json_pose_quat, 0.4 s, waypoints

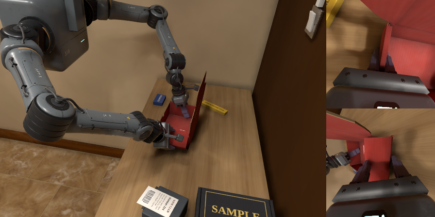R 524 -117 78, 31 66 -69, 13 -74 -66, 62. L 565 157 22, 38 -4 -92, -11 -99 0, 14. Base. Camera 614 -931 797, -13 81 -57, 98 19 4
{"right": {"position": [0.524, -0.117, 0.078], "rotation": [0.358, -0.918, -0.005, -0.169], "gripper": 0.062}, "left": {"position": [0.565, 0.157, 0.022], "rotation": [0.012, 0.979, -0.053, 0.197], "gripper": 0.014}, "base": [0.000, 0.000, 0.000]}

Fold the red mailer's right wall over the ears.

{"right": {"position": [0.533, -0.065, 0.084], "rotation": [0.272, -0.936, -0.007, -0.222]}, "left": {"position": [0.562, 0.156, 0.011], "rotation": [0.016, 0.974, -0.063, 0.216], "gripper": 0.010}}
